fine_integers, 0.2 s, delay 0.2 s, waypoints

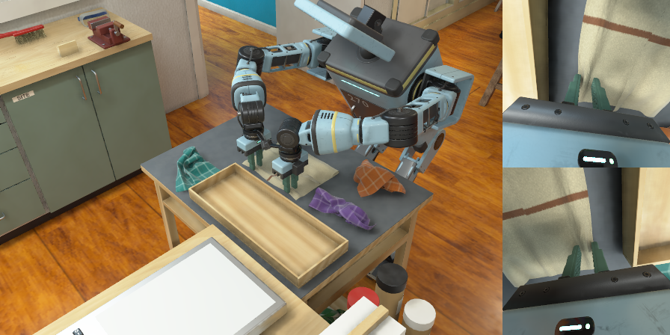R 596 -91 863, 0 0 -100, 100 0 0, 21. L 593 76 863, 0 0 -100, -100 1 0, 21. Base. Camera 1425 945 1890, -48 -62 -62, -76 65 -6
59581,-9064,86306,-22216,-22175,45,2100,59331,7613,86310,22105,-22306,0,2147,0,0,0

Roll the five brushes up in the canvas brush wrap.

59618,-9068,86065,-22145,-22099,81,1512,59331,7638,86149,22061,-22274,-101,1549,8,-51,2
